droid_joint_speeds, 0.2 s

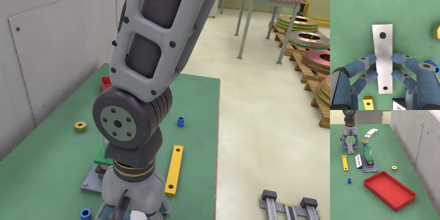R joints 12 24 139 0 17 -11, 656 -72 12, 1 0 -100, 100 -1 1, 27, tips 19 -23 145, 18 20 144, -18 21 144, -18 -22 144. Torso joints 340. Base. Camera 578 185 433, 12 -83 -54, -98 -19 6

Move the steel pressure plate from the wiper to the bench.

[0.00, 0.00, 0.00, 0.00, 0.00, 0.00, 0.60, 0.000, -0.017, 0.004, 0.000, 0.025, 0.008, 0.000, 0.022, 0.004, 0.000, -0.017, 0.004, 0.000, 0.000, 0.000, 0.00]
